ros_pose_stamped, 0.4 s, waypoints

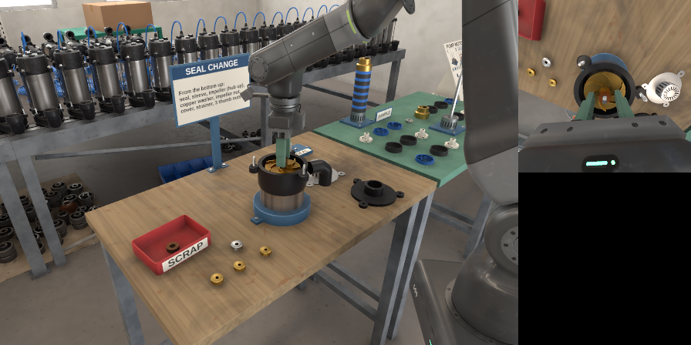R 459 -276 148, 0 0 -100, -13 -99 0, 37. Camera 400 492 534, 13 -86 -49, -99 -15 -1
pose: {position: {x: 0.4592, y: -0.2761, z: 0.1475}, orientation: {x: -0.998, y: 0.065, z: 0.002, w: 0.001}}
gripper: {position: 0.0367}

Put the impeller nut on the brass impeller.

pose: {position: {x: 0.4704, y: -0.2551, z: 0.1927}, orientation: {x: -0.998, y: 0.067, z: 0.001, w: 0.000}}
